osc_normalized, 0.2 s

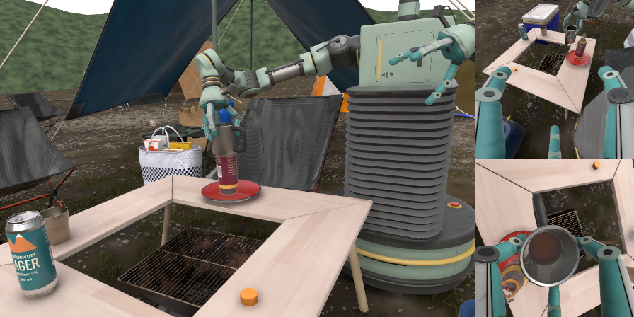R 525 -458 614, 31 31 -90, 72 -69 1, 69, tips 0 -55 146, 34 16 147, -31 17 146. L 405 53 770, 36 -75 -55, -69 -61 38, 142, tips 0 82 147, 71 -41 147, -71 -41 147. Camera 1338 114 796, -82 -51 -26, -52 85 -6

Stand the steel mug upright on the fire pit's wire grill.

[0.029, 0.008, -0.010, -0.001, 0.003, -0.056, 0.24, 0.000, 0.000, 0.000, 0.000, 0.000, 0.000, 0.000, 0.000, 0.000, 0.000, 0.000, 0.000, 0.000, 0.000, 0.000, -1.00, 0.000, 0.000, 0.000, 0.000, 0.000, 0.000, 0.000, 0.000, 0.000]
